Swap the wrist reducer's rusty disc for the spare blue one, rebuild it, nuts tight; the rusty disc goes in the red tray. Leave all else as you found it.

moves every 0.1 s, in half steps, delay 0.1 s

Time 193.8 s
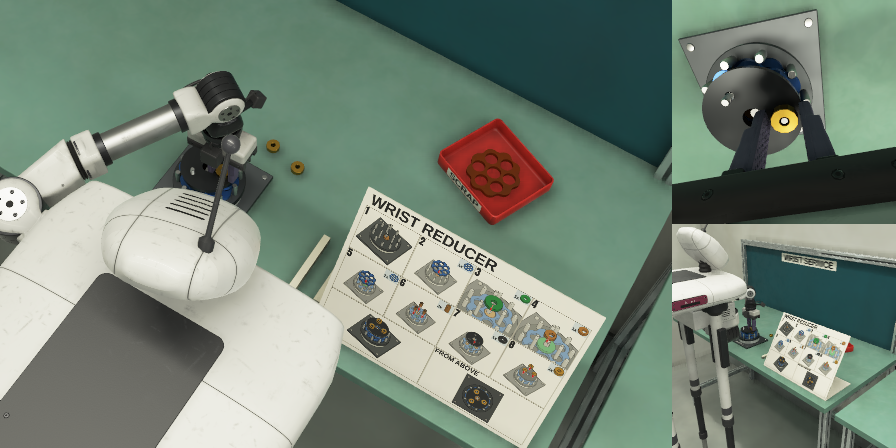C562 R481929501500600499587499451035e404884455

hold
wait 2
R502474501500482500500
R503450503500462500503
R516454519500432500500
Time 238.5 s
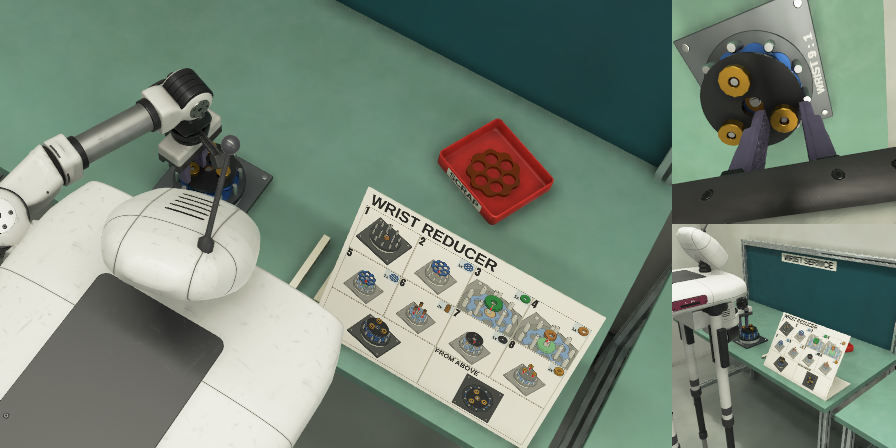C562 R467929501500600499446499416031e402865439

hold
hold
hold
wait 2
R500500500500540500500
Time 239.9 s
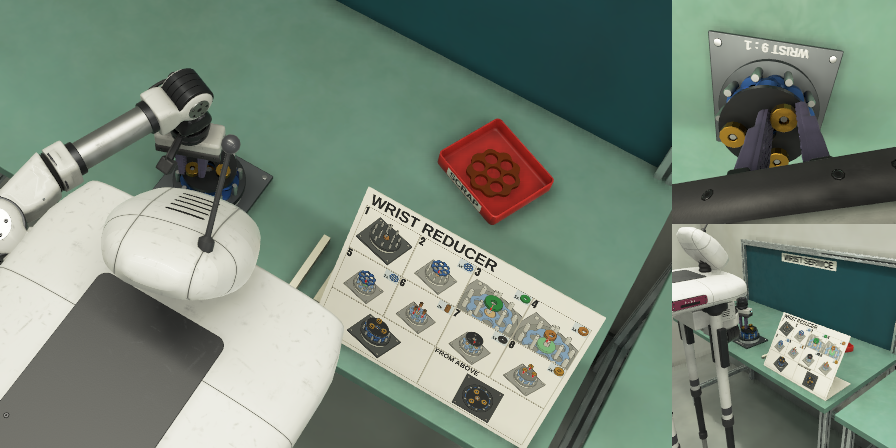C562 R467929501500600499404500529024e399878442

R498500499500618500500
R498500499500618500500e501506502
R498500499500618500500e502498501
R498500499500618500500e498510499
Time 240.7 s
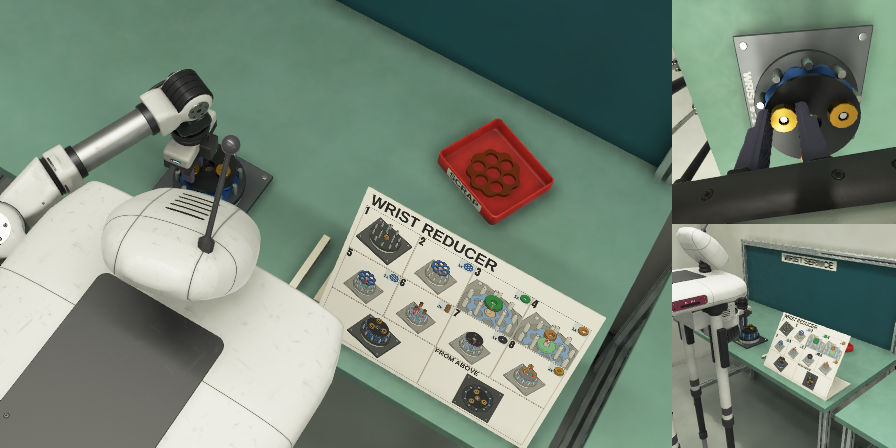C562 R467929501500600499548500588024e399883444

R498500499500618500500
R498500501500618500500e498508499
R498500501500616500500e502488499
R499500502500608500500
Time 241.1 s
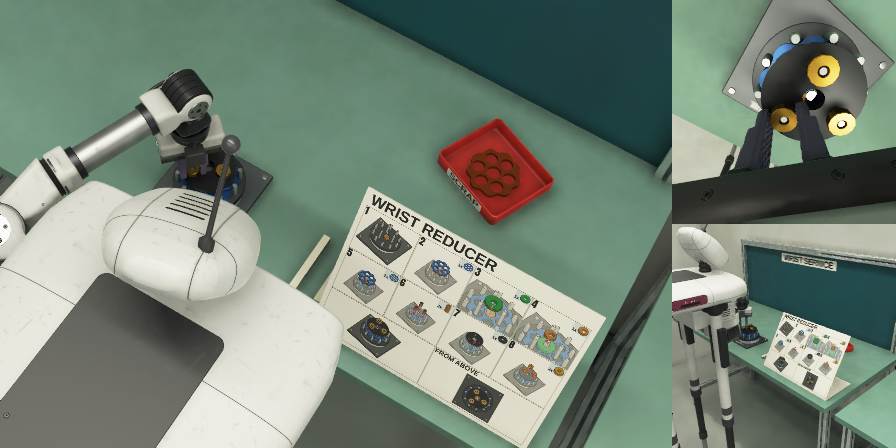C562 R467929501500600499598500518024e399884444

R500500500500594500510
R500500500500556500507e499508502
R500500500500520500500
hold
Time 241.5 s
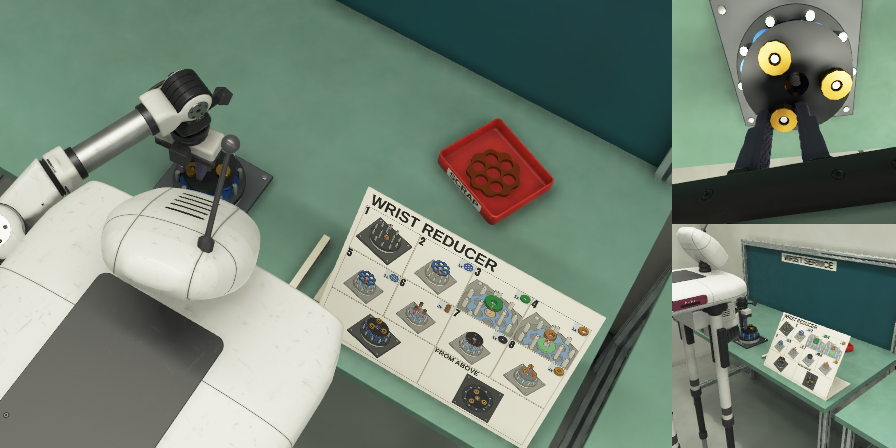C562 R467929501500600499589499454024e399885444

hold
hold
R500500500500492500500
R500500500500460500500
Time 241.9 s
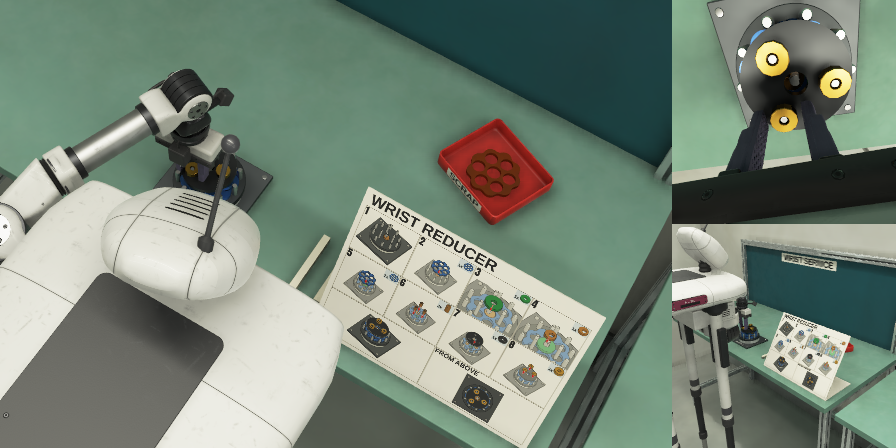C562 R467929501500600499588499453034e399884444

R500500500500424500500
R500500500500400500500
R500500500500388500500
R500500500500382500500
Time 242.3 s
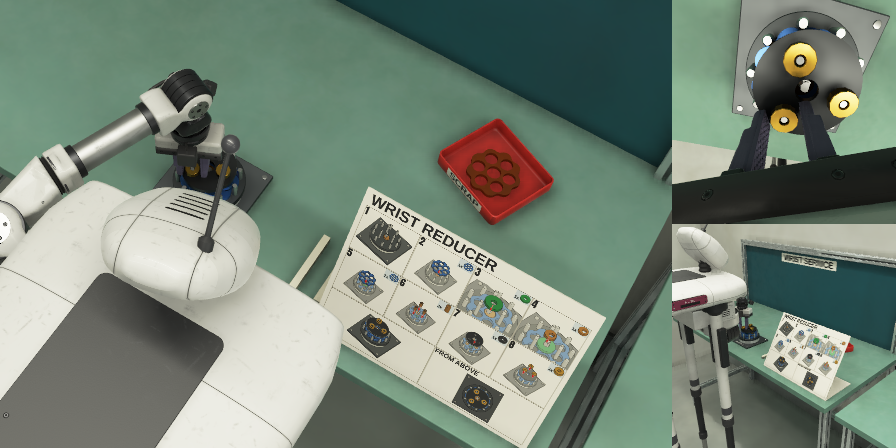C562 R467929501500600499600500490031e399881443

R500500500500382500500e505458489
R500500500500382500500
R500500500501382498500
R500500500501382498500
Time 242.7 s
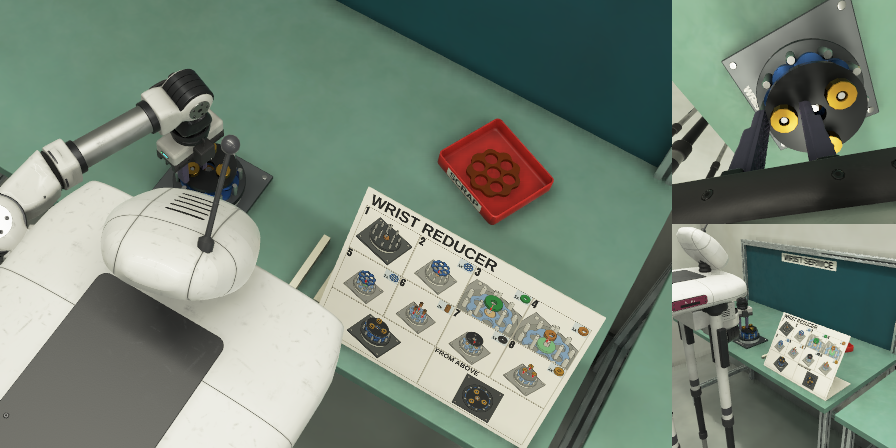C562 R467929501500600499563501578031e400872441

R500500500500382500500
R500498500500382500500e505480495
R500500500500382500500e502492499
R500500500500382500500e498506501
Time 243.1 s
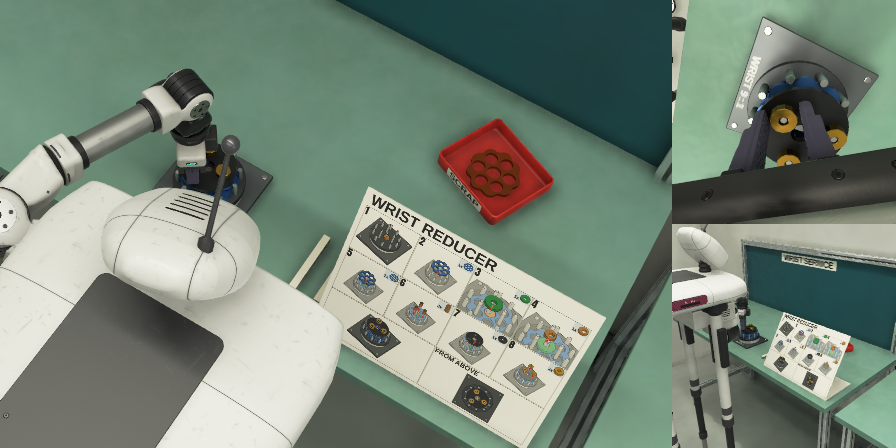C562 R467929501500600499479501598031e401865439

R500500500500382500500e500500500
R500500500500382500500e501496498
R500500500500382500500e501498498
R500500500500382500500e498502499
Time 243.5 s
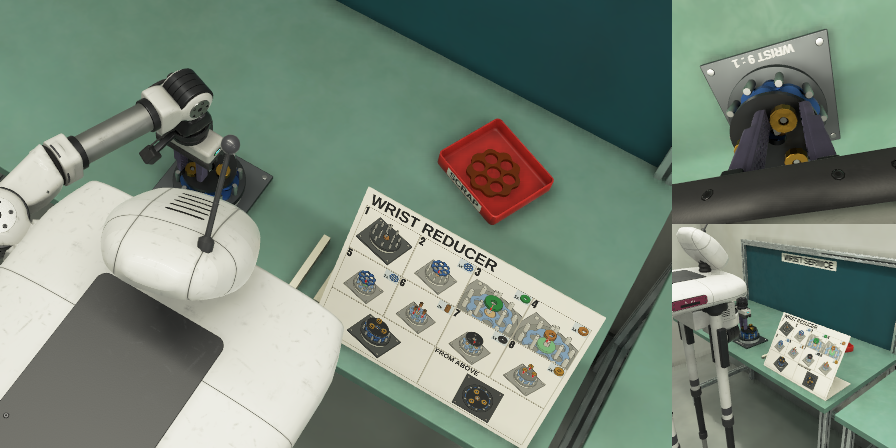C562 R467929501500600499411501545031e402865439

R500500500500382500500e498504499
R500500500500382500500e502492499
R500500500500382500500e500502500
R500500500500390500500
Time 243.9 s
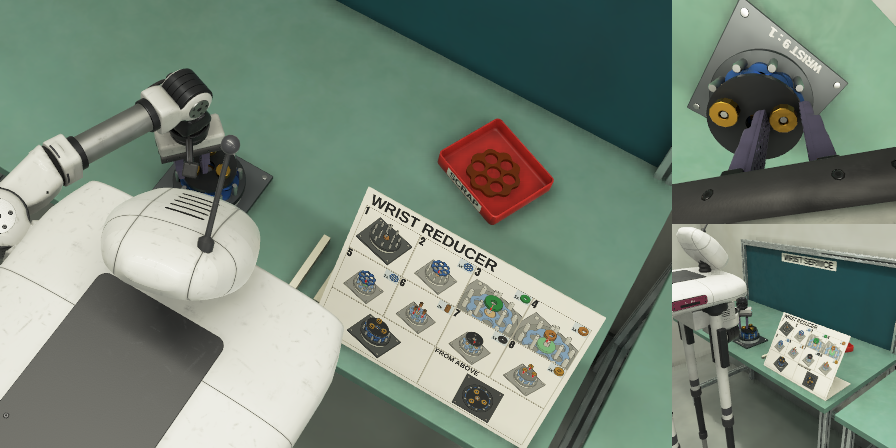C562 R467929501501600499409500460031e402865439

R500500500500408500469e497512503
R500500500499444502500e492524506
hold
hold
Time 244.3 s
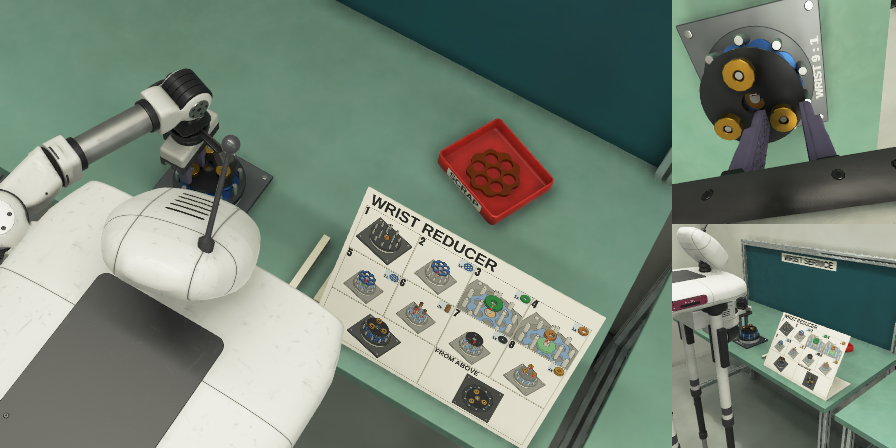C562 R467929501500600499452500412031e401867440

hold
hold
R500498500500500500500
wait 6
R500498500500538500500
R500498500500578500500
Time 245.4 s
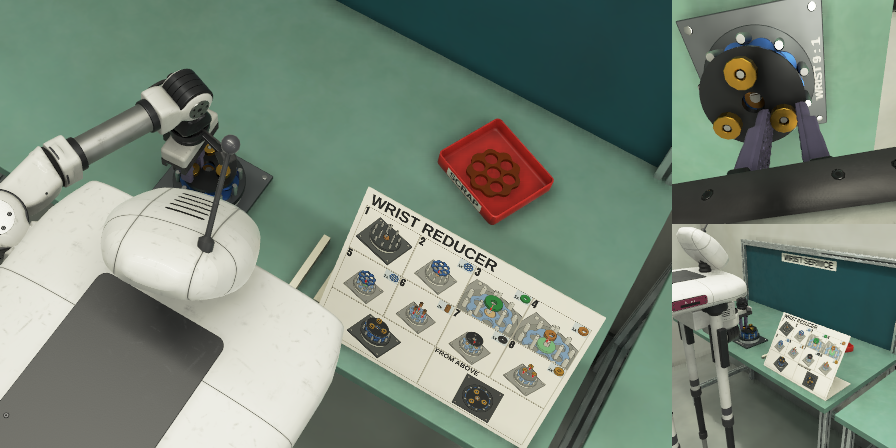C562 R467929501500600499450499413024e401867440

R500498500500598500500
R500498500500608500500
R500498500500612500500
R498498499500614500500
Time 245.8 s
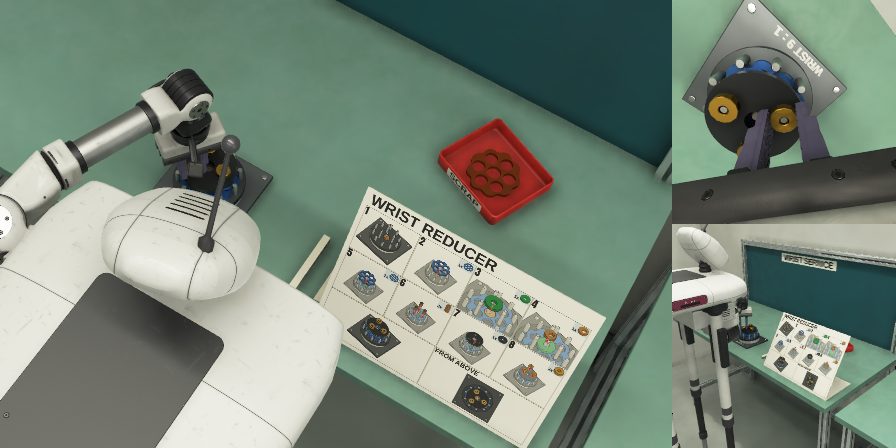C562 R467929502500600499404500471024e400874441

R498498499500614500500
R498498499500612500500e494540507
R498498499500612500500
R498498499500614500500e500502500
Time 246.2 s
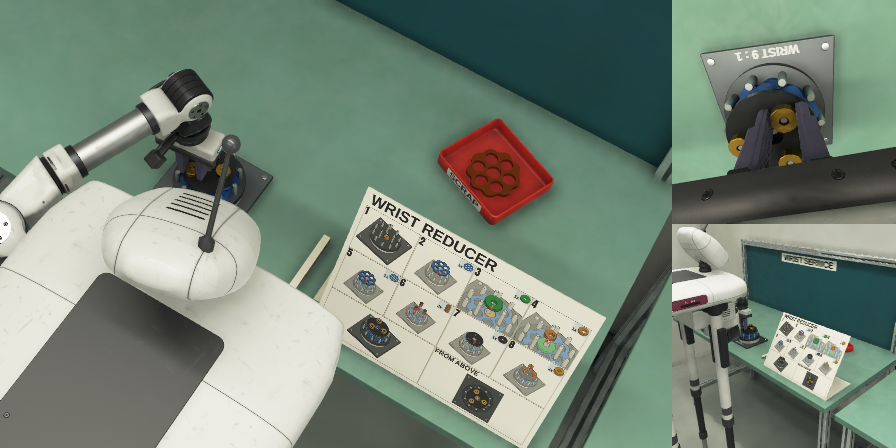C562 R467929502500600499415500553024e399882443

R498498499500614500500
R498498499500614500500e499510502
R498498499500614500500e501494498
R498498499500612500500e499490496
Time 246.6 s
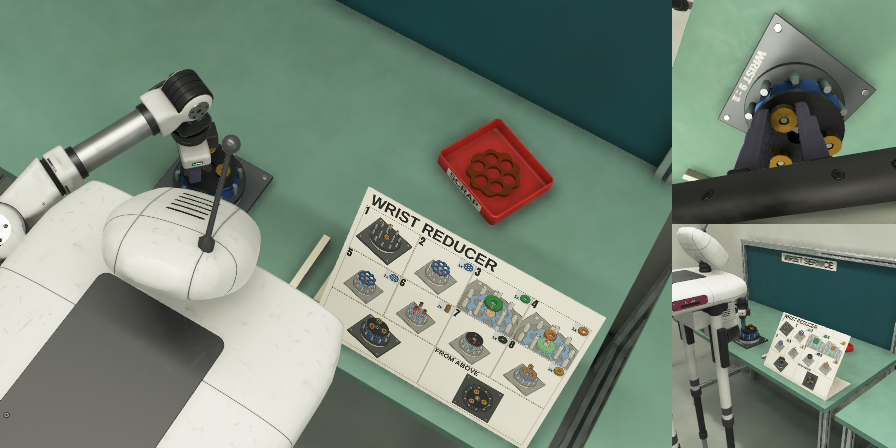C562 R467929501500600499485501599024e399884444

R498498499500612500500
R498498499500614500500e499500498
R498498499500614500500e499490496
R498498499500614500500
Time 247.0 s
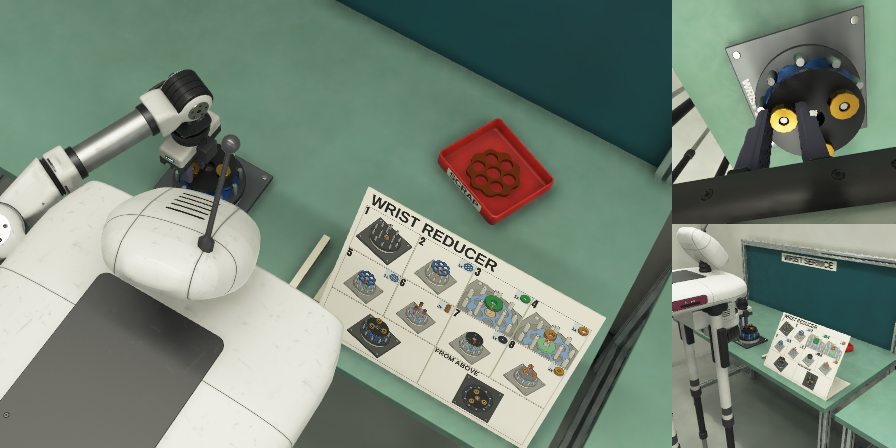C562 R467929501500600499564500577024e399884444

R498498499500614500500e501494498
R498498499500612500500e501484496
R498498499500602500500
R498498501500590500500
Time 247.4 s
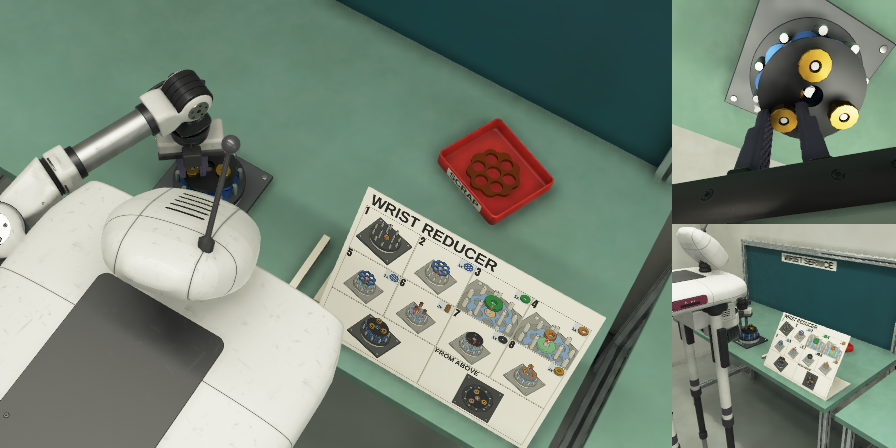C562 R467929501500600499600500504024e399883443

R498498499500556500500
R498498499500522500500
hold
hold
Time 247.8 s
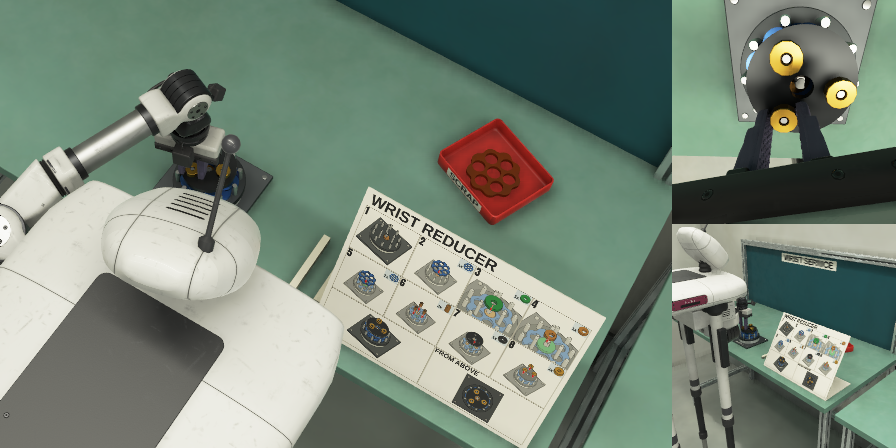C562 R467929501501600499596499471025e398885444

R498498499500500500510
hold
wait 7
R502502501
hold
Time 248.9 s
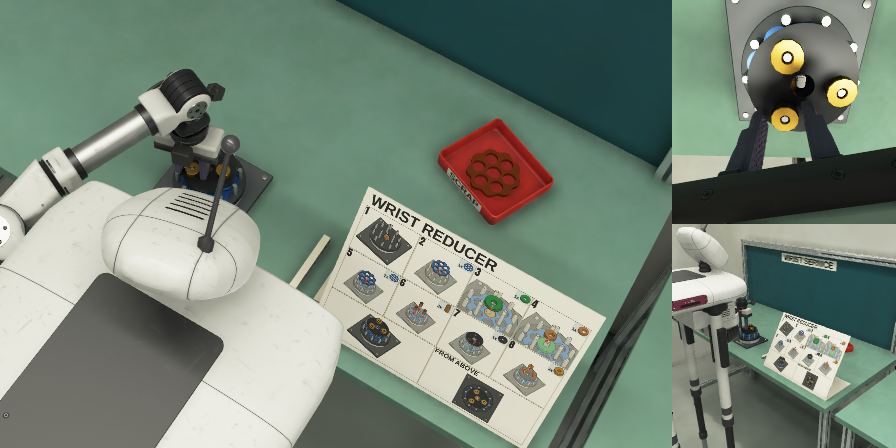C562 R467929501501600499596499471035e398885444

hold
hold
R500478500
R501452498500496500540e505454495
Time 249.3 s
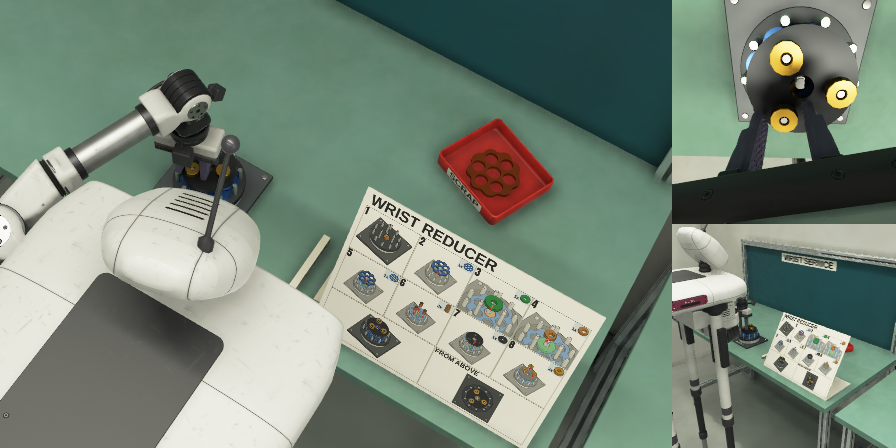C562 R467929501501600499596499471035e398885444

R504430495500484500540e508434492
R508416492500470500540
R520412487500466500540
R530416481500466500540
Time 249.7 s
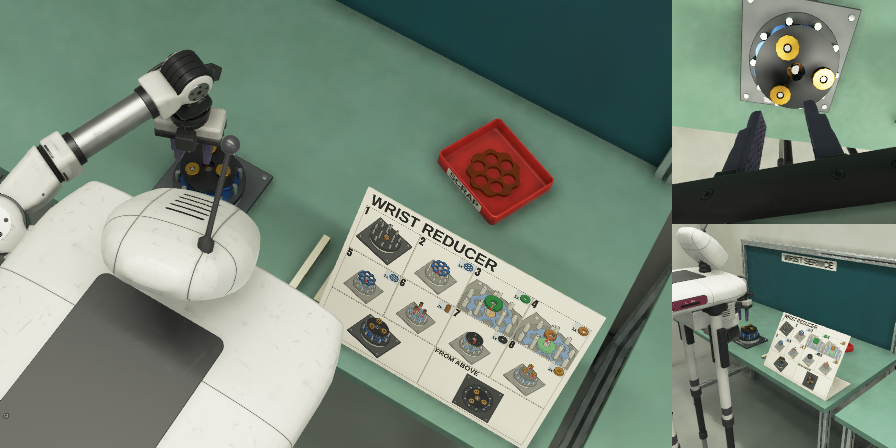C562 R469913500500600500599500486046e400874443

R530434481500472500540
R524454482498480499540
R513476489498490499528
hold
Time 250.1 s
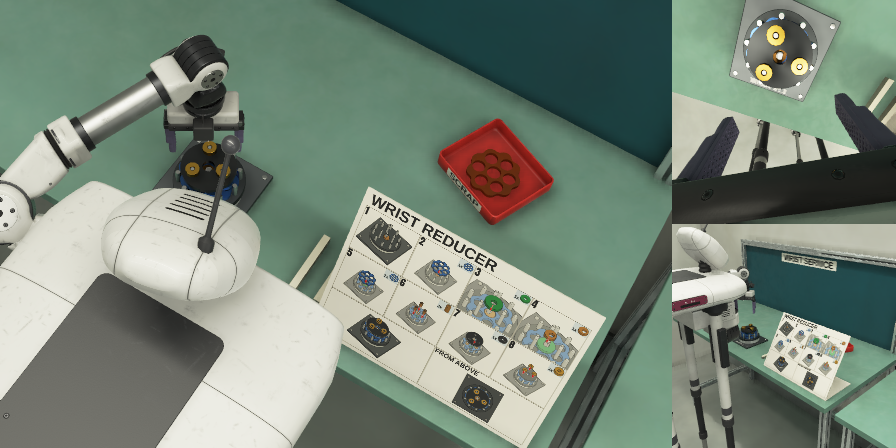C562 R474900496500600499600500505104e404863443

hold
hold
hold
hold
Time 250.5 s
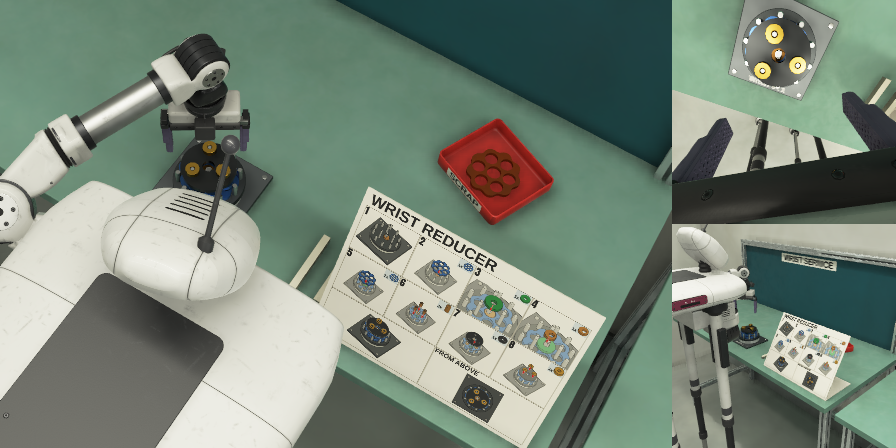C562 R474900496500600499600500505110e404862443

hold
hold
hold
hold
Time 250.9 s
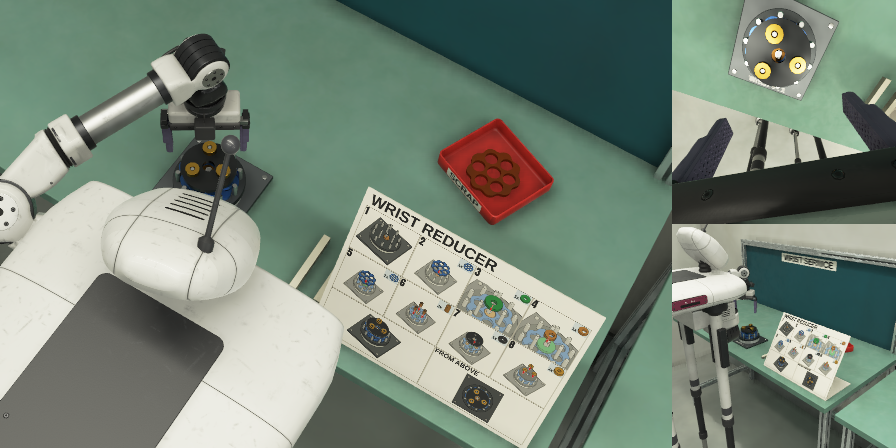C562 R474900496500600499600500505110e404862443

done
